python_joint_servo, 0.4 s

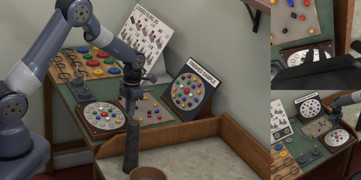R joints 32 46 81 0 53 7, 479 -258 68, 0 0 -100, -63 -78 0, 19. Torso joints 505. Camera -943 -818 972, 83 32 -47, 39 -92 7
arm.servo_j([0.552, 0.805, 1.409, 0.000, 0.930, 0.128])
arm.gripper.move(0.019)
torso.move(0.505)

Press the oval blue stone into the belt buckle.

arm.servo_j([0.535, 1.041, 0.972, 0.002, 1.129, 0.019])
arm.gripper.move(0.024)
